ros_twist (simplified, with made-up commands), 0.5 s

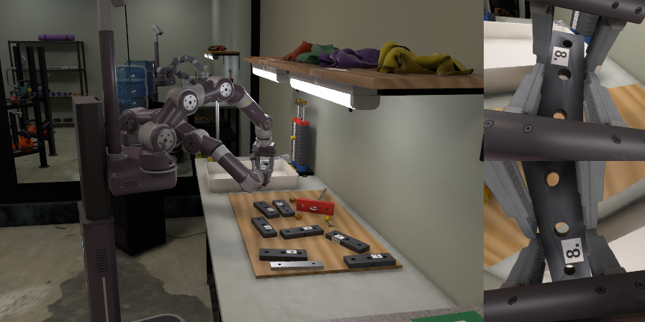R 569 -31 140, 13 16 -98, -76 65 0, 50. L 547 -56 133, 64 76 -11, 76 -65 -1, 50. Base. Camera -273 -1617 662, 40 88 -26, 91 -42 0

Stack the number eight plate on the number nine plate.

right_twist: {linear: {x: 0.000, y: 0.000, z: -0.005}, angular: {x: 0.00, y: 0.00, z: 0.00}}
right_gripper: {position: 0.069}
left_twist: {linear: {x: 0.000, y: 0.001, z: 0.001}, angular: {x: 0.00, y: 0.00, z: 0.00}}
left_gripper: {position: 0.039}
cmd_vel: {linear: {x: 0.000, y: 0.000}, angular: {z: 0.000}}
